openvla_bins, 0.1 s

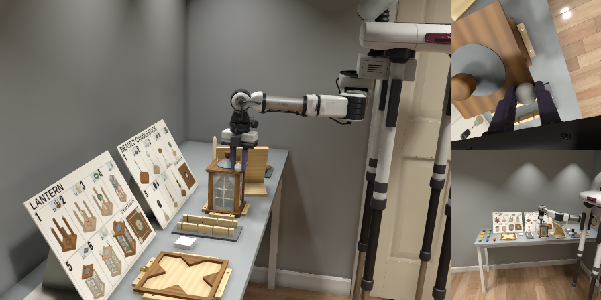R 45 54 1563, -2 96 28, 92 13 -36, 26. Base. Camera 672, 3 -96 -28

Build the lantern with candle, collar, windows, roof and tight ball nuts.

128 128 128 127 162 138 44 128 128 128
